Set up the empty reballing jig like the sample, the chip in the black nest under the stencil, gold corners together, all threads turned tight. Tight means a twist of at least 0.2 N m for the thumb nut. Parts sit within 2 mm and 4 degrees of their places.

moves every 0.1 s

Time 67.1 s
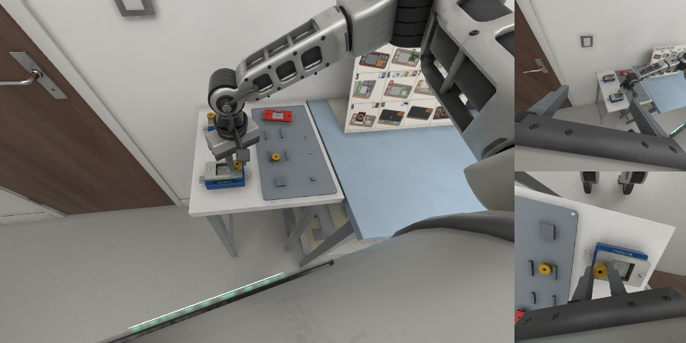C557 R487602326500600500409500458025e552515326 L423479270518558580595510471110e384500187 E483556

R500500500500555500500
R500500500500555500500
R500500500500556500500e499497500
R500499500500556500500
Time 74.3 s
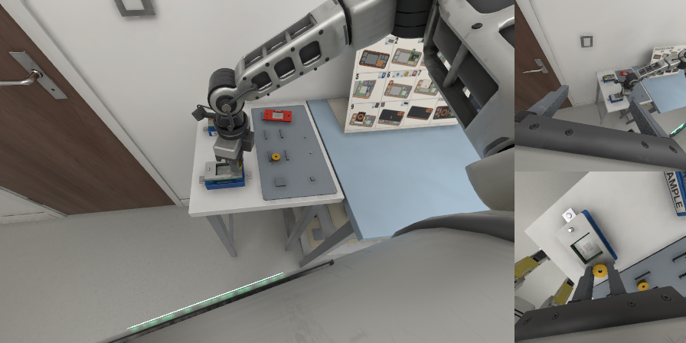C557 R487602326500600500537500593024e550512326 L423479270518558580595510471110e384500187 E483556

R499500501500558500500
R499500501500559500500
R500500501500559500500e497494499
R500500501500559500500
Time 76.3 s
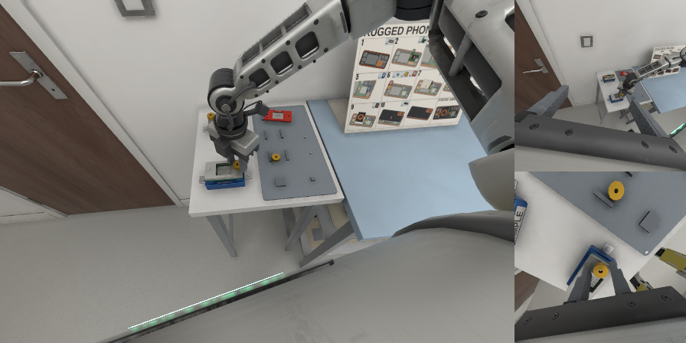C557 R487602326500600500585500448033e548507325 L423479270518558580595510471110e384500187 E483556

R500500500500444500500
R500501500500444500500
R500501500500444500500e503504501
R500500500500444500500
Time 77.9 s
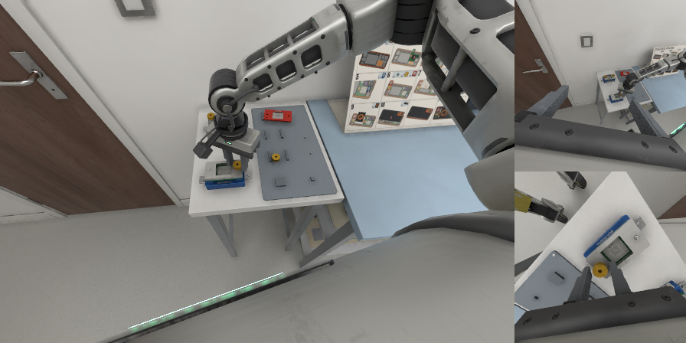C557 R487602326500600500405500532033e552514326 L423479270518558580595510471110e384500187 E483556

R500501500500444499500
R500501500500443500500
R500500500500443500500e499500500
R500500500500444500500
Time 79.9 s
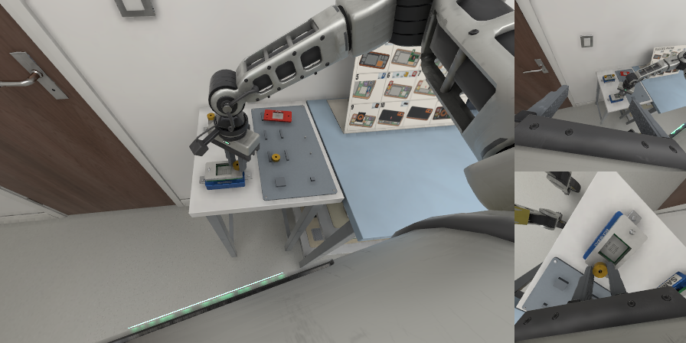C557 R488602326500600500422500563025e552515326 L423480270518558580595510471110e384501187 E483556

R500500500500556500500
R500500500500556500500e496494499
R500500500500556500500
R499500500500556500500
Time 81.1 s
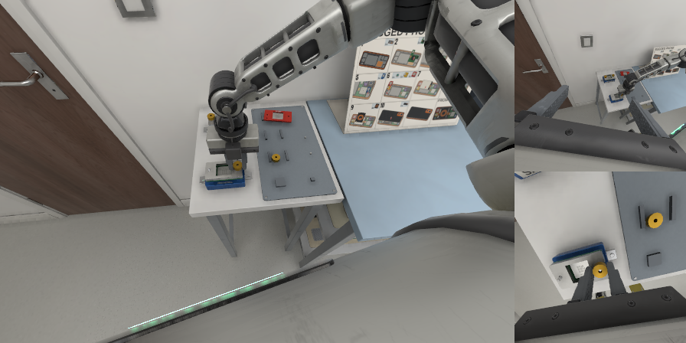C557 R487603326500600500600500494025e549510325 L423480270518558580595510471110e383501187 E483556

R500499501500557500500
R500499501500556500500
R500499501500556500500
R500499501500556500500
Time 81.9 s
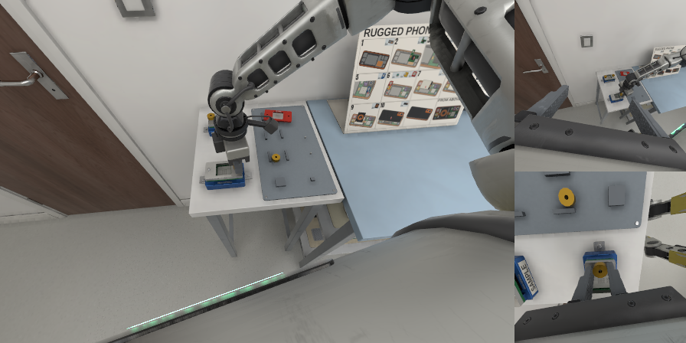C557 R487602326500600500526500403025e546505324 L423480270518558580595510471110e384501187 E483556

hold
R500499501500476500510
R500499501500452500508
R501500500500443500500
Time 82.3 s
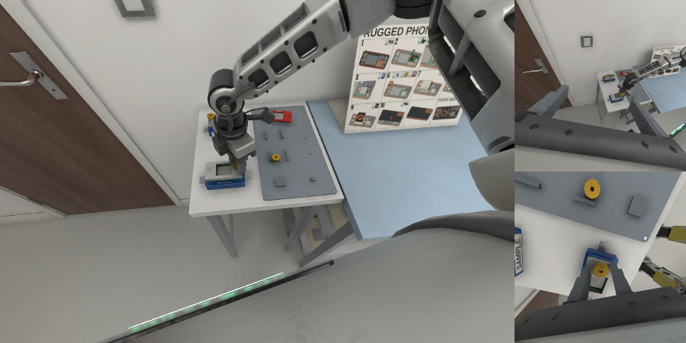C557 R487602326500600500566500425033e547506324 L423480270518558580595510471110e384501187 E483556

R500501499500442500500
R500501499500442500500
R500500500500443500500e502504501
R501500500500443500500
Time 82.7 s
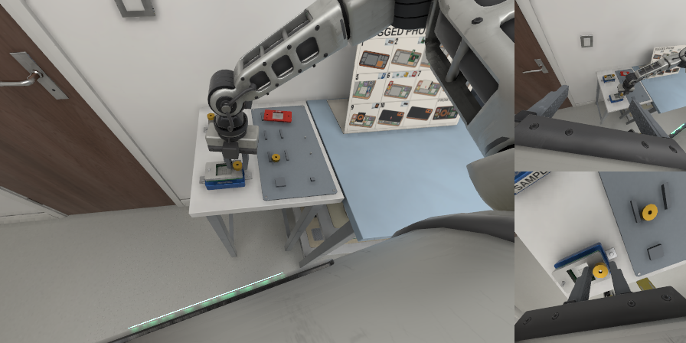C557 R487602326500600500600500500033e549509325 L423480270518558580595510471110e384501187 E483556

R500500500500442500500
R500500500500442500500
R500500500500443500500
R500500500500443500500e503504501
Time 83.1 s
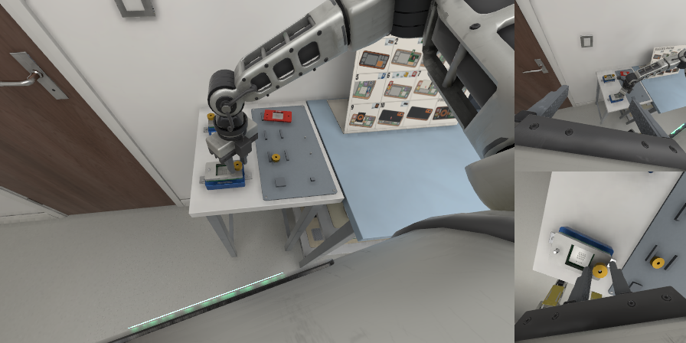C557 R487602326500600500565500576033e550512326 L423480270518558580595510471110e384501187 E483556

R500500500500443500500
R500500500500443500500e501501500
R500501500500443500500
R500500500500442500500
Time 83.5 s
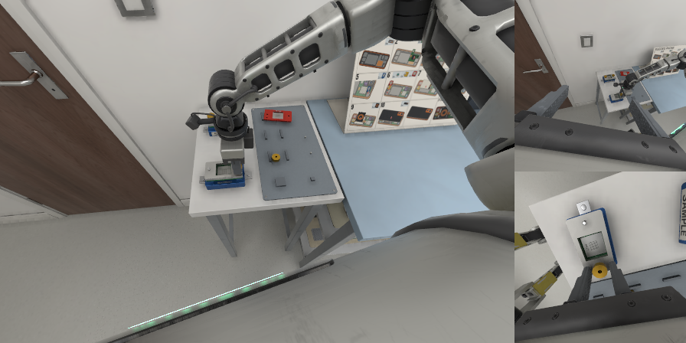C557 R487602326500600500485500599033e551513326 L423480270518558580595510471110e384501187 E483556

R500500500499442500500
R500500500499443500500
R500500500500443500500e500500500
R500500500500443500500
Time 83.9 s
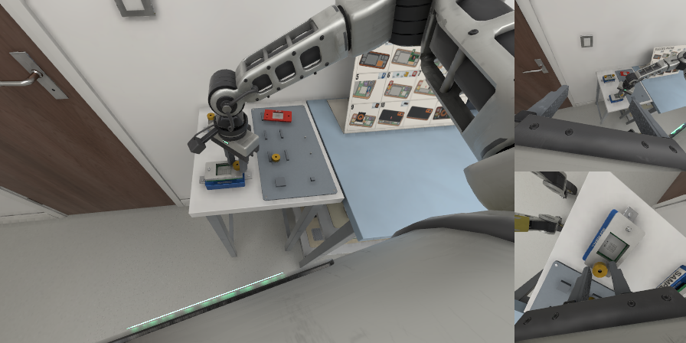C557 R487602326500600500415500553033e552515326 L423480270518558580595510471110e384501187 E483556

R500500500500442500500
R500500500500442500500
R500501500500443500500
R500500500500443500500e499500500
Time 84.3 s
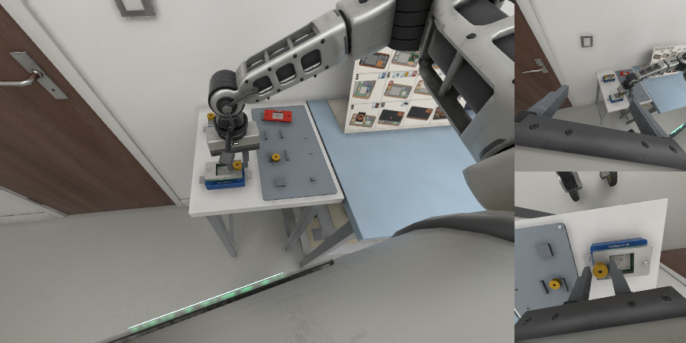C557 R487602326500600500404500471033e553516326 L423480270518558580595510471110e384501187 E483556

R500500500500447500467
R500500500500466500500
hold
hold
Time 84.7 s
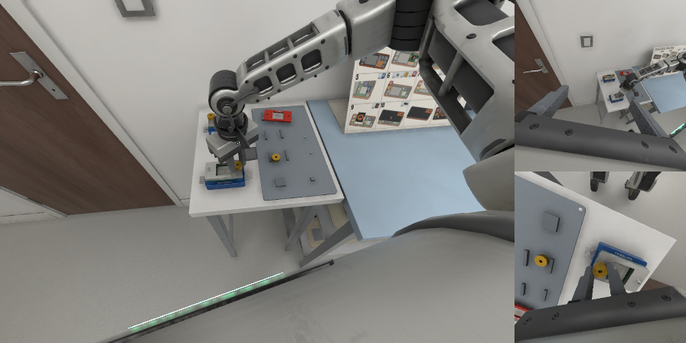C557 R487602326500600500424500435024e553516326 L423480270518558580595510471110e384501187 E483556

R500500500500504500500
R500500500500523500500
R500500500500544500500
R500500500500554500500
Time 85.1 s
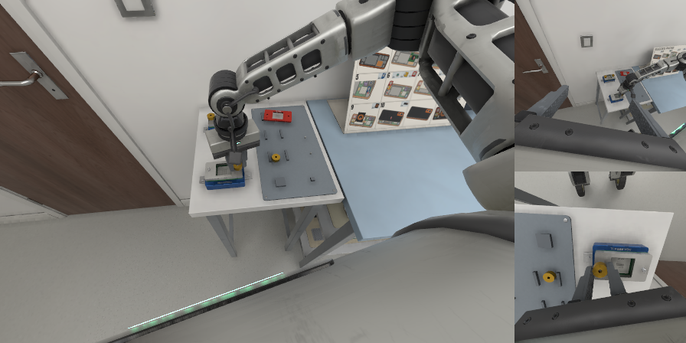C557 R487602326500600500404500474024e553516326 L423480270518558580595510471110e384501187 E483556

R500500500500556500500e499497500
R500500500500556500500
R500500500500556500500e497495499
R500500500500556500500
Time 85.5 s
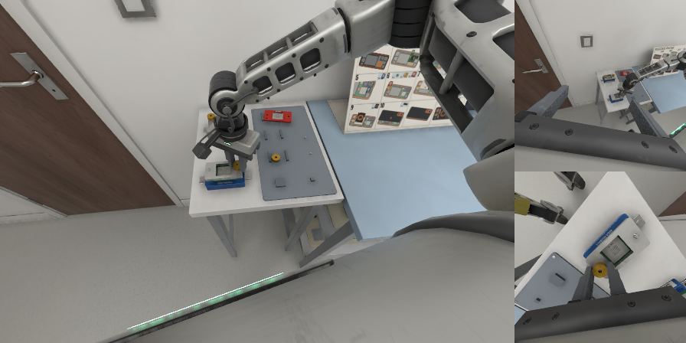C557 R488602326500600500416500554024e552515326 L423480270518558580595510471110e383501187 E483556

R500500500500556500500
R500500500500556500500
R499500500500556500500e498497500
R499500500500556500500
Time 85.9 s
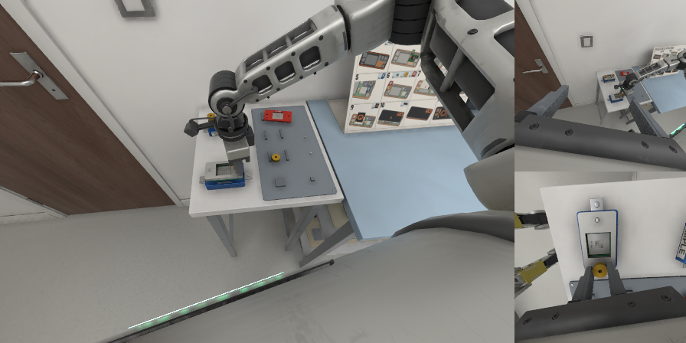C557 R488603326500600500484500599024e551515326 L423480270518558580595510471110e383501187 E483556

R499500500500556500500e497495499
R499500500500556500500
R499500501500556500500
R499500501500556500500
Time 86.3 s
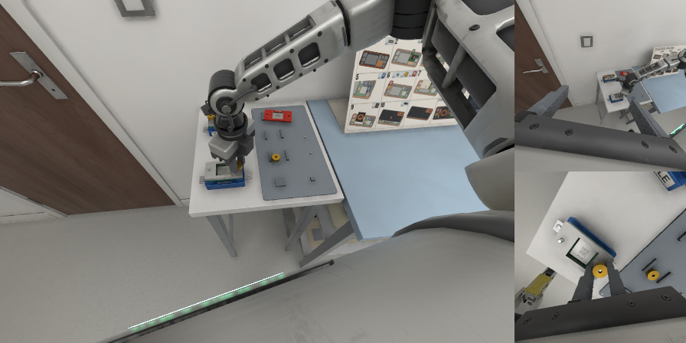C557 R487602326500600500561500579025e550513326 L423480270518558580595510471110e384501187 E483556

R500500501500557500500e498494499
R501500500500557500500
R500500500501556500500
R500500500500557500500
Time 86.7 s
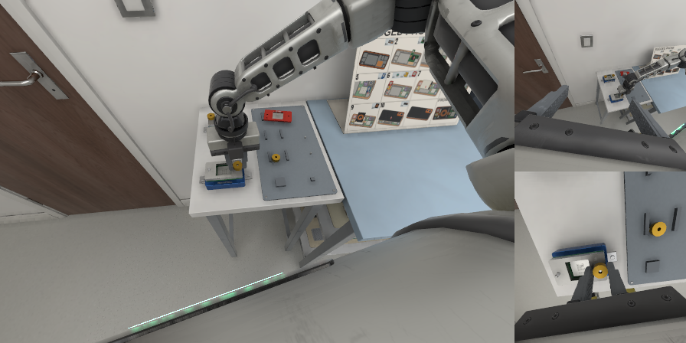C557 R487603326500600500600500507025e549511325 L423480270518558580595510471110e384501187 E483556

R500500500500553500500e495493498
R500500500500534500500
hold
hold
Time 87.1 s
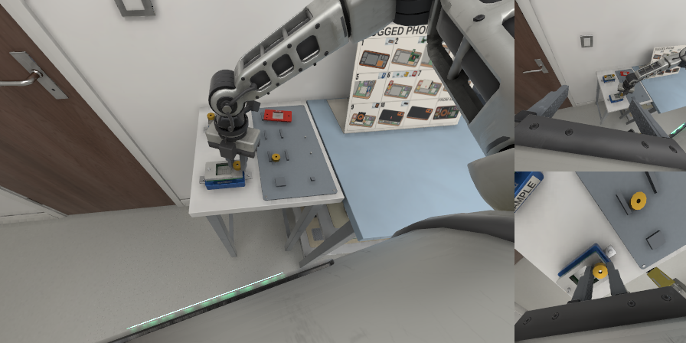C557 R488602326500600500595500468025e548508325 L423479270518558580595510471110e384500187 E483556

hold
R500500500500513500500
R500500500500524500500
R500500500500518500500
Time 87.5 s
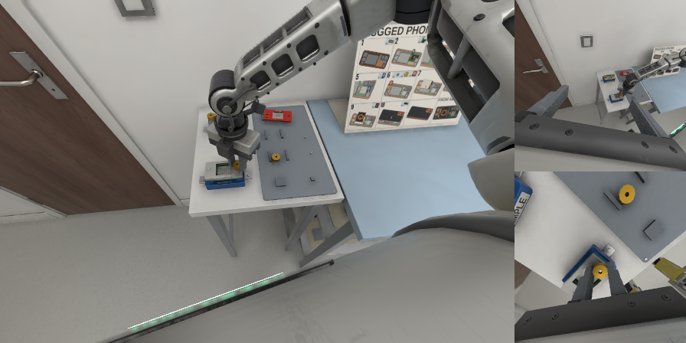C557 R488602326500600500586500449025e548508325 L423479270518558580595510471110e384500187 E483556

hold
hold
R500500500500501500512
hold
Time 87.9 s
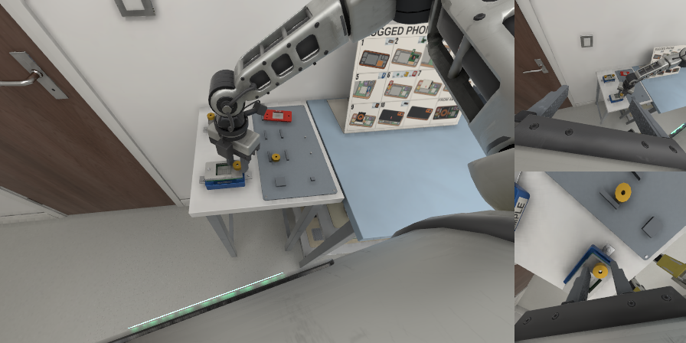C557 R488602326500600500585500447036e548508325 L423479270518558580595510471110e384500187 E483556

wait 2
R500499500
R500494500
R500489500500499500500
R502482501500495500500
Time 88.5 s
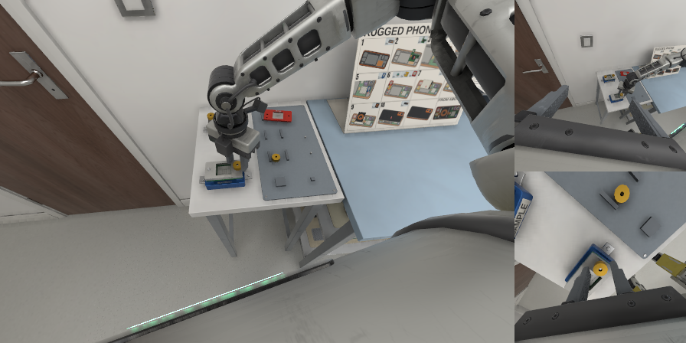C557 R488600326500600500585500447036e549506324 L423479270518558580595510471110e384500187 E483556

R505479503500489500500
R510484506500478500500
R514494508500467500503
R518501510500459500500
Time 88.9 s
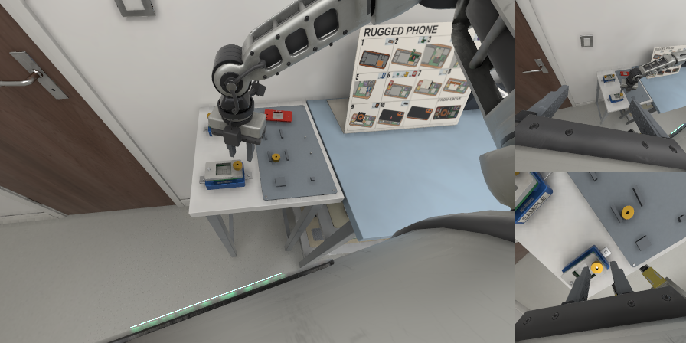C557 R491593328500600500597500476039e555504324 L423479270518558580595510471110e384501187 E483556

R520504511500454499500
R521505511500453500500e519506500
R520505511500453500500e519505499
R520505511500454500500e517507499
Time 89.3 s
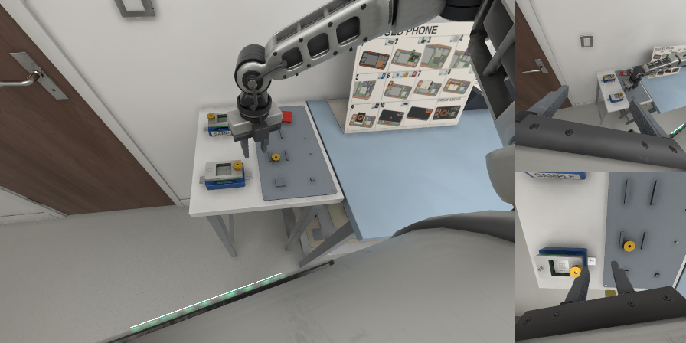C557 R500596333500600500590500543039e564507324 L423480270518558580595510471110e384501187 E483556

R520505511500454500500e518507498
R520505512500453500500e517507498
R520506511500453500500e518506497
R519507511500456500500
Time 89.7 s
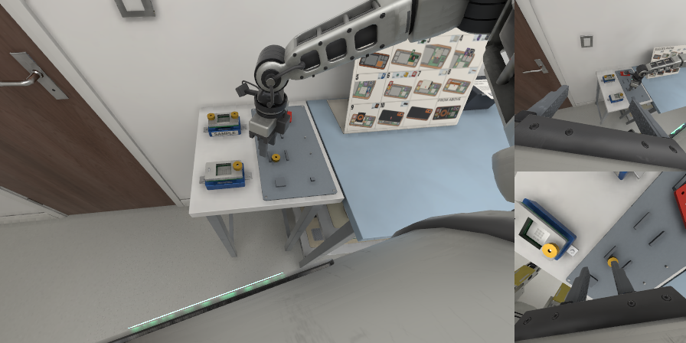C557 R509598338500600500541500591039e572510323 L423480270518558580595510471110e384501187 E483556

R517508509500461500500
R513512507500471500500
R508516504500482500500
R503514502500491500500
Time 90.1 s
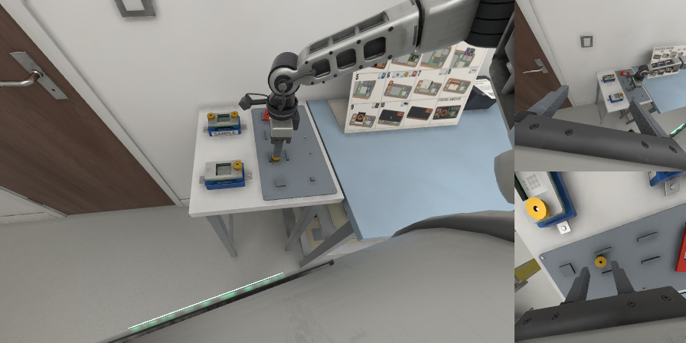C557 R515603341500600500498500600039e576514322 L423480270518558580595510471110e384501187 E483556

R500509501
R500504500
hold
hold
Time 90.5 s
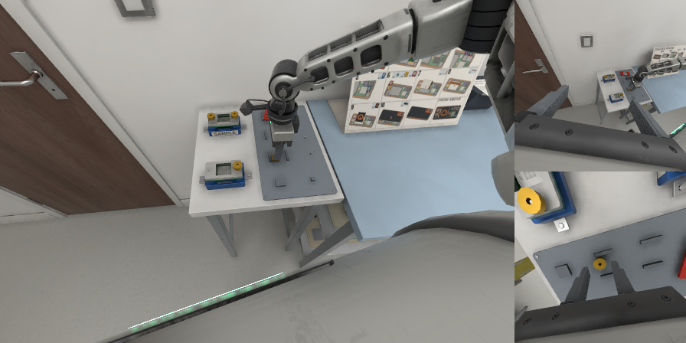C557 R515605341500600500496500600039e576516322 L423480270518558580595510471110e384501187 E483556

hold
R500504500
R500508500
R500513499500501499500
R501516499
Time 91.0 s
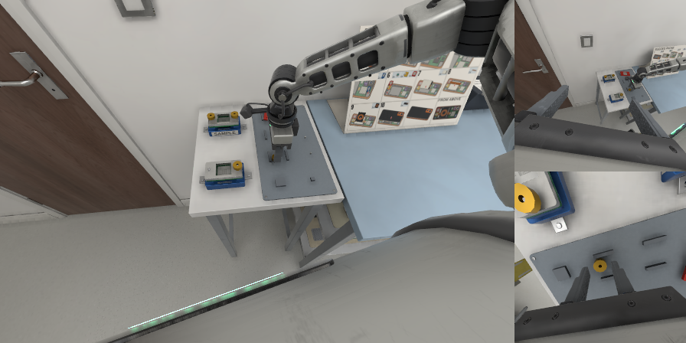C557 R515609341500600500496500600039e575517323 L423480270518558580595510471110e384501187 E483556

R501514500501500500500
R501510500
R500505500
hold
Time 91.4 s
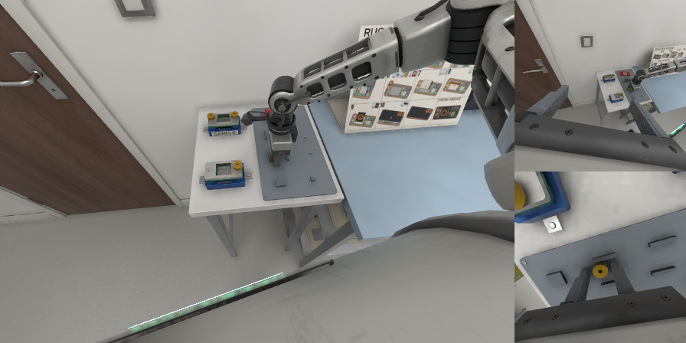C557 R515613341500600500496500600039e574520323 L423480270518558580595510471110e384501187 E483556

hold
R500500500500500500461
hold
hold
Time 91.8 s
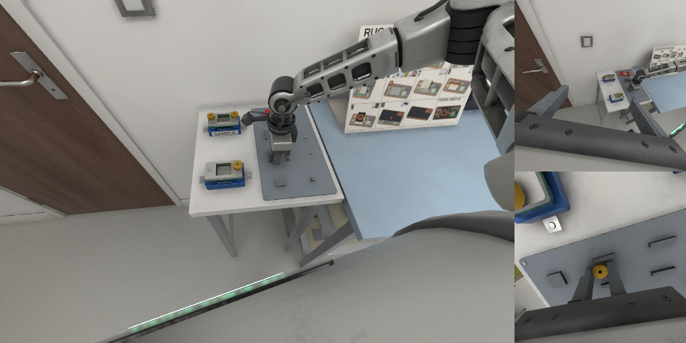C557 R515613341500600500496500600024e574520323 L423480270518558580595510471110e384501187 E483556

hold
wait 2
R500494500
R500487500
R498478499500496500500
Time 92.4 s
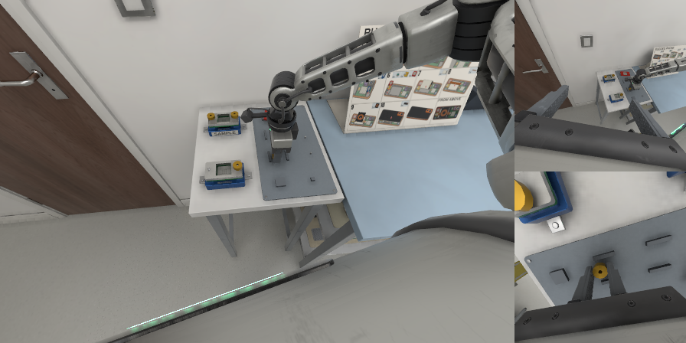C557 R515610340500600500496500600024e575518323 L423480270518558580595510471110e384501187 E483556

R494474498500490500500
R486478495500478500500
R479486493500466499500
R475491492500458499500
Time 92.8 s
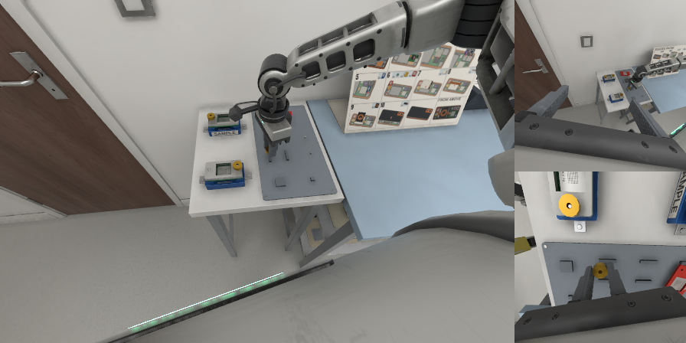C557 R508601338501600501458500591024e572514323 L423480270518558580595510471110e384501187 E483556

R473495491499454500500
R472496490499452500500
R472496490500452500500
R471496490500452500500e475499503
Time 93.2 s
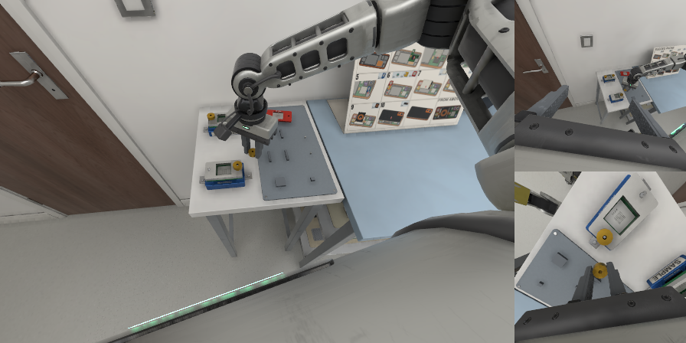C557 R496599334501600501409500541024e563515325 L423480270518558580595510471110e384501187 E483556

R471496490500452500500e475498502
R472496490500452500500
R472497490499452500500
R472496491499452500500
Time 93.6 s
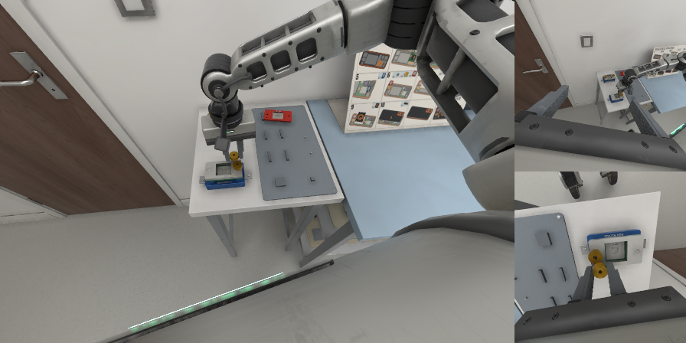C557 R484598330501600500405501470024e552516326 L423479270518558580595510471110e384501187 E483556

R472496490500451500500
R472496490500451500500
R472497491500453500500e474503497
R477501492500460500500e479504497
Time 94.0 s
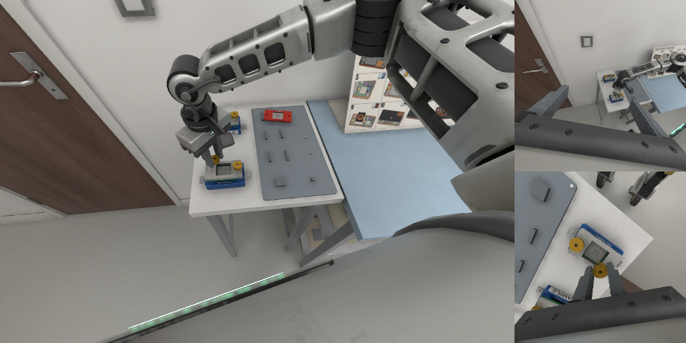C557 R472597326501600500447501415024e541518326 L423480270518558580595510471110e384501187 E483556

R482504494500469501500e482504497
R489506497500482501500e489504498
R496506498500492500500e494504499
R499504499e499504500
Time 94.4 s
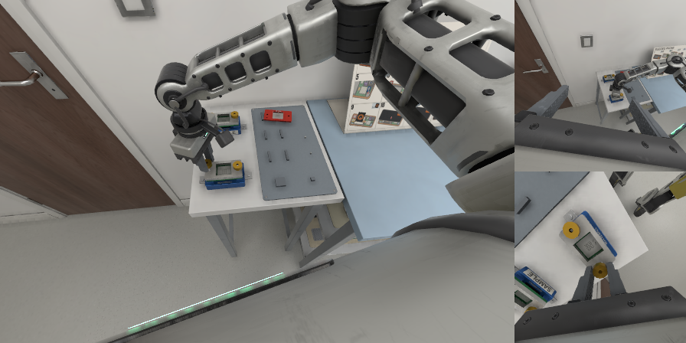C557 R468599325501600500469500405024e536520325 L423479270518558580595510471110e384500187 E483556

R500502500e500501500
hold
hold
R501500499500491500500
